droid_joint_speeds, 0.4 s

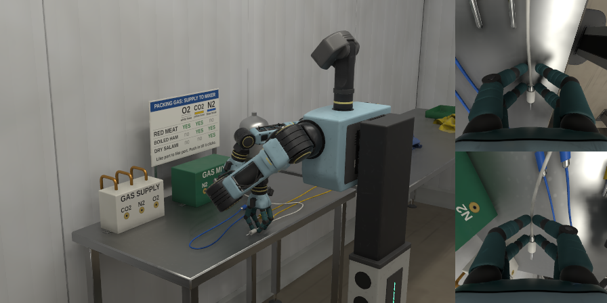R joints 74 18 -86 81 64 -73 -109, 553 -11 106, 27 12 -95, -96 12 -26, 1, tips 19 -8 131, 19 9 131, -19 13 130, -19 -10 130. L joints 47 25 -78 105 50 -92 82, 362 34 15, 0 -1 -100, -99 -10 0, 10, tips 18 13 131, 19 -13 131, -19 -15 131, -19 14 131. Torso joints 778. Base. Camera -884 1570 829, 65 -71 -26, -74 -67 -1

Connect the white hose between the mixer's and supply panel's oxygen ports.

[0.00, 0.00, 0.00, 0.00, 0.00, 0.00, 0.00, 1.00, 0.000, 0.000, 0.000, 0.000, 0.000, 0.000, 0.000, 0.000, 0.000, 0.000, 0.000, 0.000, 0.00, 0.00, 0.00, 0.00, 0.00, 0.00, 0.00, 1.00, 0.000, -0.018, 0.000, 0.000, 0.016, 0.000, 0.000, -0.003, 0.000, 0.000, 0.004, -0.002, 0.000, 0.000, 0.000, 0.000]
